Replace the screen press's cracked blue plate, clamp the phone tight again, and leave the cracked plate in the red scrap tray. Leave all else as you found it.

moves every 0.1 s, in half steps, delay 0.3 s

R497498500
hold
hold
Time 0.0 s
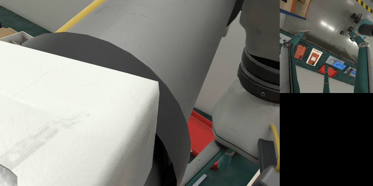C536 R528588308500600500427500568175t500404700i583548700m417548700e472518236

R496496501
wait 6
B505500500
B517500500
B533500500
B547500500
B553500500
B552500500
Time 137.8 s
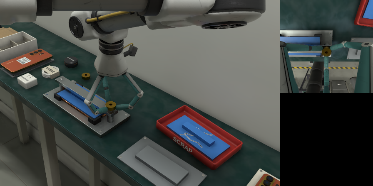C536 R487646428500600500526500403026t500481667i517510667m483510667e526531357

R497498500500654500500t500506497i493497497m506495497
R497498500500654500500i492496496m507495496
R497498500500654500500t500508496i491495496m508494496
R497498500500654500500
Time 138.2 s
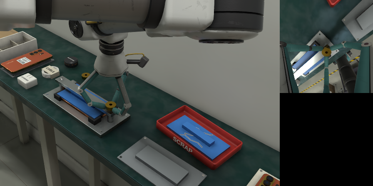C536 R487646428500600500448500415025t500482667i517509667m484510667e526536355

R497498500500654500500e497530487
R497498500500654500500
R497496500499654498500
R497498500500654500500
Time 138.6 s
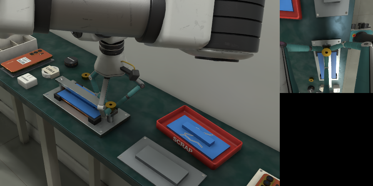C536 R487647428500600500401500484024t500482667i517509667m484510666e526541352

R496498501500656500500e496530485
R496498501500656500500
R496498501500654500500
R496498501500654500500e494530487
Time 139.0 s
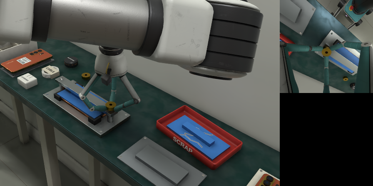C536 R487647428500600500424500565024t500482667i517509667m484509666e526546350

R498496501500654500500
R498498501500654500500
R498498501500654500500e493532485
R498498501500654500500
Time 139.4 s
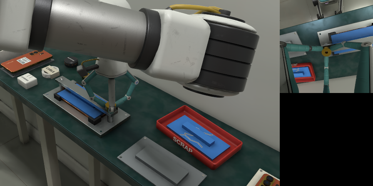C536 R487647428500600500501500600024t500482667i516509667m484509666e525551348

R498498501500654500500
R498498501500656500500e491530489
R498498501500656500500
R498498501500654500500
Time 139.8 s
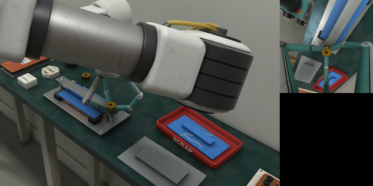C536 R487647428500600500577500564024t500482667i516509667m484509666e524557346

R497498500500646500500t500506497i493497496m506496497e489530489
R497498500500606500500t500502499i498499499m502499499
R497498500500550500500t500499500i501500500m500501500
R497498500500474500500t500499500i501500500m499500500
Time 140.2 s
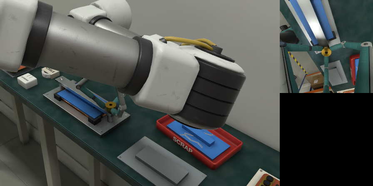C536 R487647428500600500599500483024t500482667i516509667m483509667e522562345

R497498500500410500500t500498500i501501500m499500500
R497498500500370500500t500498500i502501500m498501500e512468506
R497498500500354500500t500497500i503502500m497502500
R497496500500348500500
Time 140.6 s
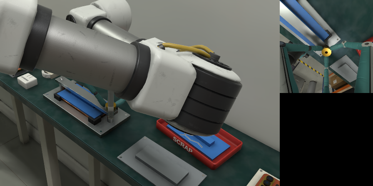C536 R487647428500600500592500461028t500480667i518510667m482510667e521565344

R497498500500346500500t500498500m499501500e512464509
R497498500500346500500
R497498500500346500500
R497498500500346500500e509464508
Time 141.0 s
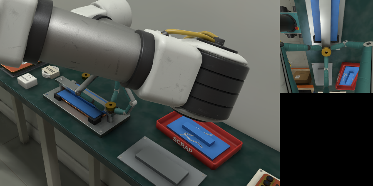C536 R487647428500600500592500540034t500477667i521512667m479512667e523560345

R497496500500346500500
R497498500500346500500
R497498500500346500500e507464509
R497498500500346500500
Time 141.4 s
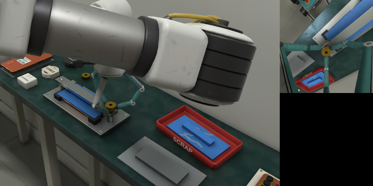C536 R487647428500600500529500596035t500476667i521512667m479512667e524554347

R497498500500346500500
R497498500500346500500
R500498500502346499500e505466509
R497498500502346499500
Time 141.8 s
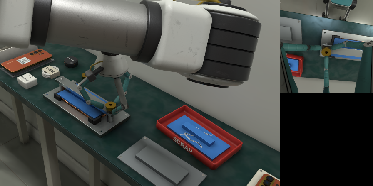C536 R487647428499600500445500584035t500476667i521512667m479512667e525549349

R497496500502346499500
R497496500500346500500
R497498500499344498500e501470514
R498498501499344498500
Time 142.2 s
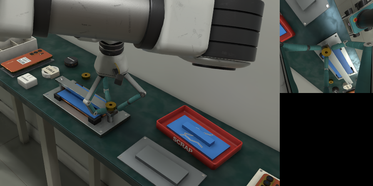C536 R487647428500600500401500513035t500476667i521512667m479512667e526543351

R497498500500346500500
R497498500500346500500e502466509
R499498498500346500500
R497498500500346500500
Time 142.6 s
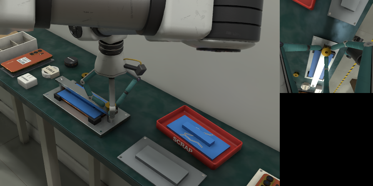C536 R487647428500600500427500432035t500476667i521512667m479512667e526539354

R498496501500354500500
R497498500500394500500e499476508
R497498500500440500500
R497498500
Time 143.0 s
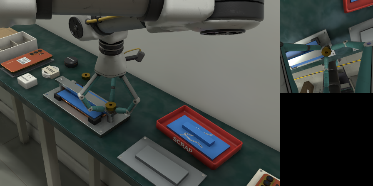C536 R487647428500600500504500400035t500476667i521512667m479512667e526533356

hold
hold
hold
Rt500505500i496498500m504498500
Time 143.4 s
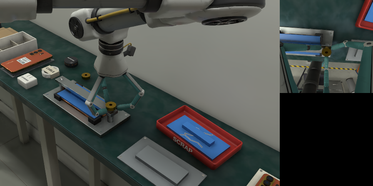C536 R487647428500600500539500408035t500476667i521512667m479512667e526530358

R497498500500502500500
R497498500500504500500t500505500i496498500m504498500
R497498500500512500500t500499500i500500501m500500501
R497498500500550500500t500502498i497498498m503498498
R497498500500596500500t500506497i493496496m507496496
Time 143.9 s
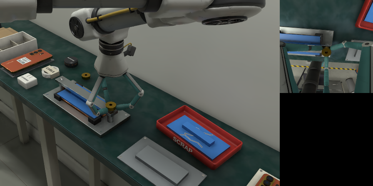C536 R487647428500600500539500408028t500480667i518510667m482511667e526530358

R497498500500630500500t500508496i490495495m509494495
R497498500500646500500e502528483
R497498500499652498500
R497498500499654498500
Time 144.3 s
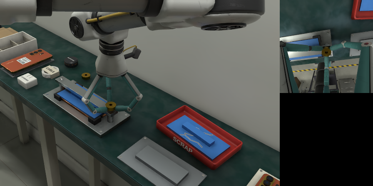C536 R487647428500600500508500400025t500482666i517509667m484510666e526532357

R497496500499654498500
R497498500502654499500
R497498500502654499500e499530483
R497498500500654500500
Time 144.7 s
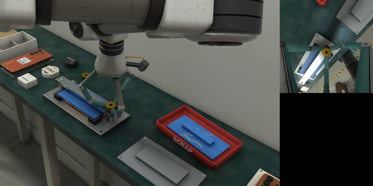C536 R487647428500600499431499428024t500482666i516509667m484510666e526537355

R496498501500654500500
R497498500500654500500
R497496500500654500500e496530485
R497496500500654500500
